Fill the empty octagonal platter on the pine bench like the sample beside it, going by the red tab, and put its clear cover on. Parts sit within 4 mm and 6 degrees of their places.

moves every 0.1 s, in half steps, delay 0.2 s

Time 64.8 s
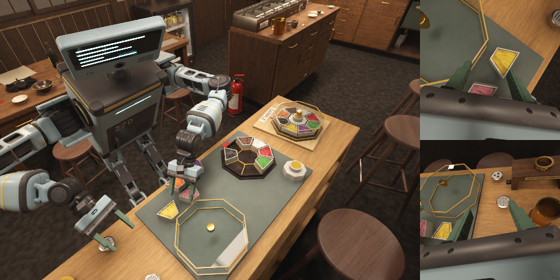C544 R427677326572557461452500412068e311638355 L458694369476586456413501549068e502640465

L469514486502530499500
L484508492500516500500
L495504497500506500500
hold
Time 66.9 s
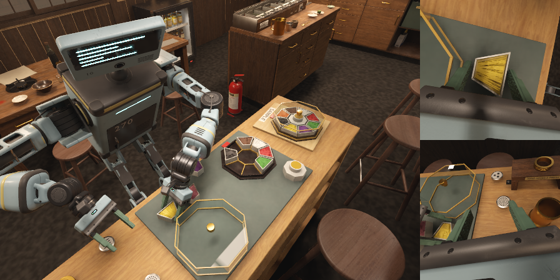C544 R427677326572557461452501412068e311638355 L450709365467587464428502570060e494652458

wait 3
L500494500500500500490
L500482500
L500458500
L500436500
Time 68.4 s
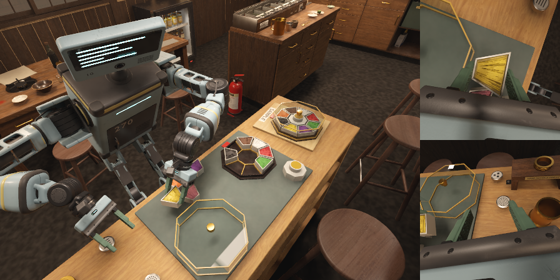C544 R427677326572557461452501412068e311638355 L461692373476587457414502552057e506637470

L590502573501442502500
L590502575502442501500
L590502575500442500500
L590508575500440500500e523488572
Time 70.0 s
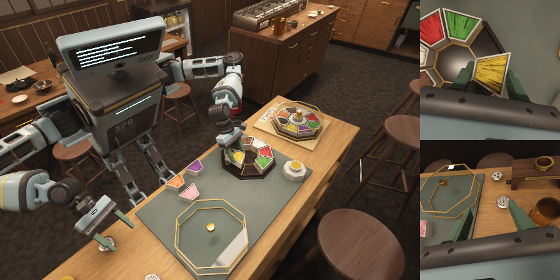C544 R427677326572557461452501412068e311638355 L521697423536587465430500428057e521635516

L501500498
L499506498
L499512496
L501522498501500498500
L501526498
L500530500
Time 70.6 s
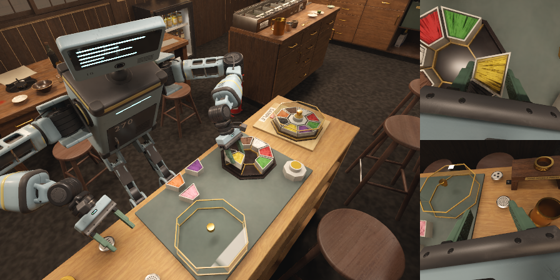C544 R427677326572557461452501412068e311638355 L521699422536587465430500428057e521636515

L500528500
L500524500e500506494
L500518500
L500510500
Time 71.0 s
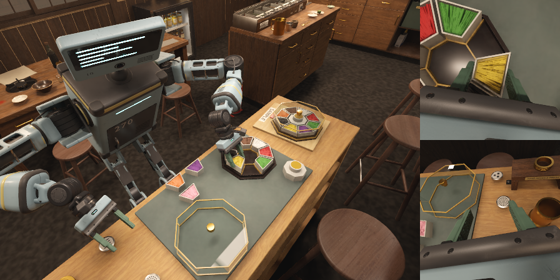C544 R427677326572557461452500412068e311638355 L521706422536587465430500428057e521639514

L499508502
hold
hold
L500500500
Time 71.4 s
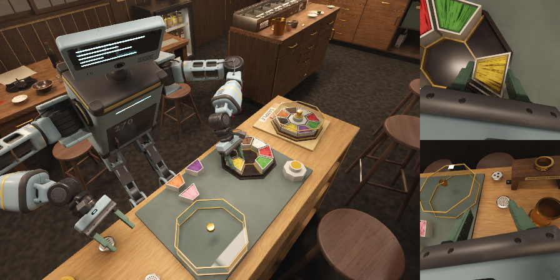C544 R427677326572557461452501412068e311638355 L521708422536587466430501428057e521639513

hold
hold
hold
L500500500500500500511
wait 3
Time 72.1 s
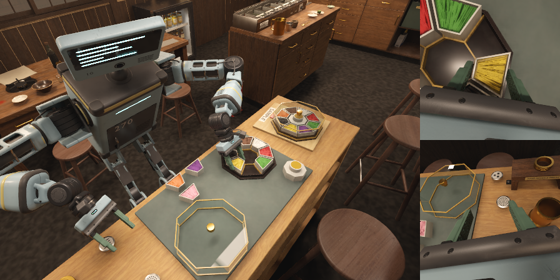C544 R427677326572557461452500412068e311638355 L521708422536587466430501428068e521639513

L500498500
L500492500
L500480500
L500460500
L496452499500502500500
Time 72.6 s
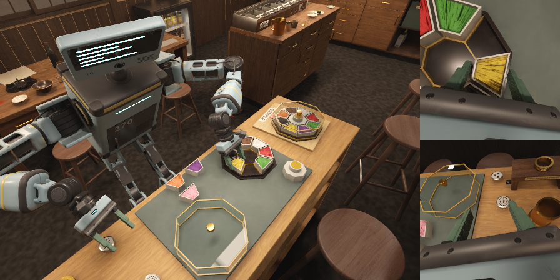C544 R427677326572557461452501412068e311638355 L521706422536587465430501428068e521638514

L487460495498508499500
L472476489497520497504
L454490480493534496500e498494499
L435498471491546494500e500496500
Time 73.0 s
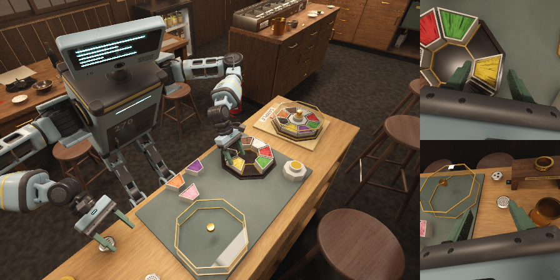C544 R427677326572557461452501412068e311638355 L518697421534586462425500434072e521635515

L420498465489556493500e500504494
L412500465487560495500e501508496
L408498464485562496500e500510492
L406496463484564498500e499508487
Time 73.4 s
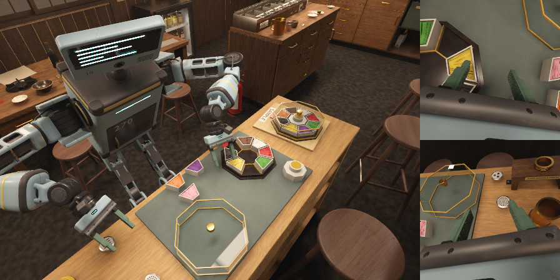C544 R427678326572558461452501412068e311638355 L502697414520581445406501467072e521635514

L406498465485564500500e500506485
L405500467485562500500e498504475
L405504469485562502500e496502466
L409506470484560504500e494496459
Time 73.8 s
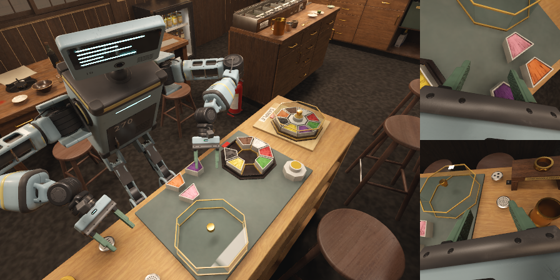C544 R427677326572557461452500412068e311638355 L481697407492574433401501514072e521637510

L420502475486554505500e491484456
L427508479490550506500e489480454
L435504481490544506500e490498458
L442508483492538506500e496534468
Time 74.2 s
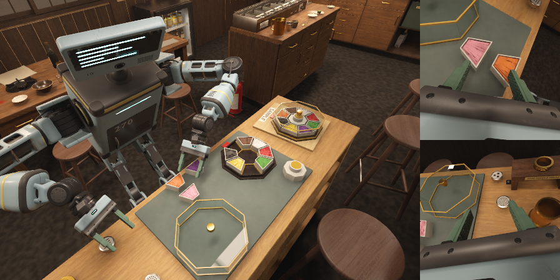C544 R427677326572557461452500412068e311638355 L463698401462567437415501552072e519634501

L457506491495528505500e499546481
L476502496498516501500e500530492
L490498497498508499500e499512496
Le499506496
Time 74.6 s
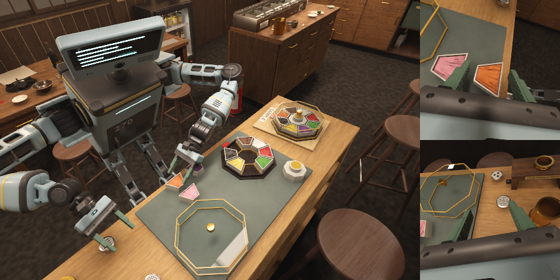C544 R427677326572557461452500412068e311638355 L454699399447563443427501569072e518640496

hold
hold
L498508499498500499500
L498522499496500499500
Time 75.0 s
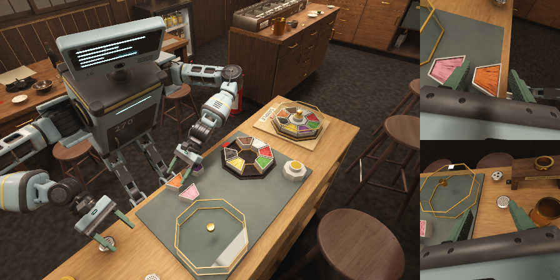C544 R427677326572557461452500412068e311638355 L453699399447563444428501570072e518641495

L498530499
L500532500
L500530500
L500524500
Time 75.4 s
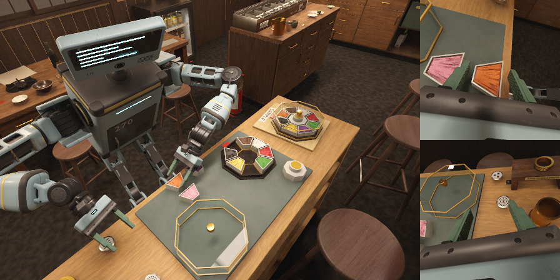C544 R427677326572557461452501412068e311638355 L453705399447563443428503570072e518644494

L500516500
L500510500
hold
hold
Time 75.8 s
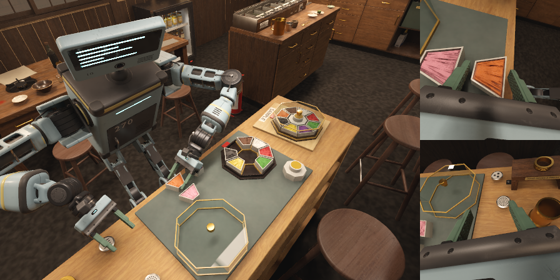C544 R427677326572557461452501412068e311638355 L453708399447563443428503570072e518646494

L500500500500500500477
hold
hold
hold
